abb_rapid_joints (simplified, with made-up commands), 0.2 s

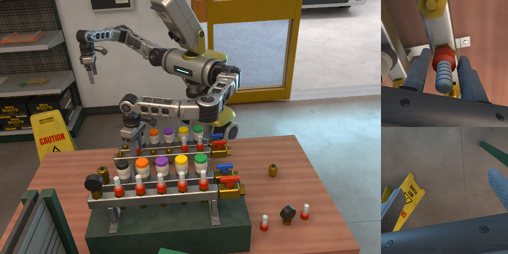R joints 17 103 1 108 -72 103 -121, 321 -440 1098, 0 0 -100, 65 76 0, 110. L joints 91 24 -87 82 -90 94 169, 498 92 985, 0 0 -100, 94 35 0, 36. Torso joints 413. Base. Camera 1109 989 1759, -61 -58 -54, -67 74 -5
T_ROB_R: MoveAbsJ [16.7,102.7,1.3,108.5,-72.1,103.0,-120.9], v10, fine, tool0;
T_ROB_R: g_MoveTo 110.0;
T_ROB_L: MoveAbsJ [91.3,24.2,-86.8,82.4,-89.5,93.7,169.0], v10, fine, tool0;
T_ROB_L: g_MoveTo 36.4;
Set_torso [413.3];
Set_base [0.0,0.0,0.0];

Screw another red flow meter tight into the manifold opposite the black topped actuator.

T_ROB_L: MoveAbsJ [91.2,24.1,-86.8,82.4,-89.5,93.7,169.6], v10, fine, tool0;
